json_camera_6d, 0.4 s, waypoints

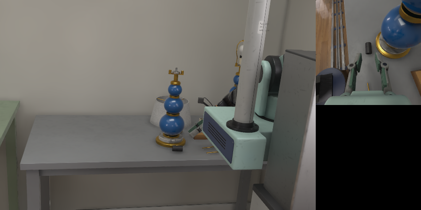R 155 123 1723, -77 63 13, -3 -24 97, 35. Base. Camera 1412, 7 -96 -29
{"arm": {"position": [0.155, 0.123, 1.723], "rotation": [-0.638, -0.743, -0.204, -0.031, -0.240, 0.970], "gripper": 0.035}, "base": [0.000, 0.000, 0.000]}

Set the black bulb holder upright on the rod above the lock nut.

{"arm": {"position": [0.099, 0.188, 1.736], "rotation": [-0.590, -0.763, -0.262, -0.055, -0.286, 0.957], "gripper": 0.035}, "base": [0.000, 0.000, 0.000]}
